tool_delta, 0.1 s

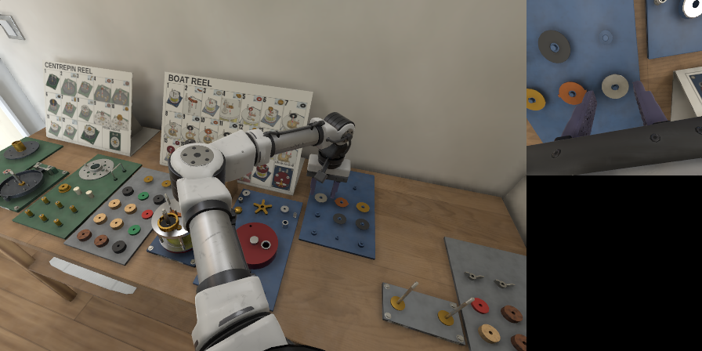R 181 559 528, 0 100 0, -97 0 25, 50. Base. Head 18 43. Camera 603, 0 68 73, 100 0 0

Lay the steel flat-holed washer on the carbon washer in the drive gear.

R500501505500500504500 B500500500 E499500
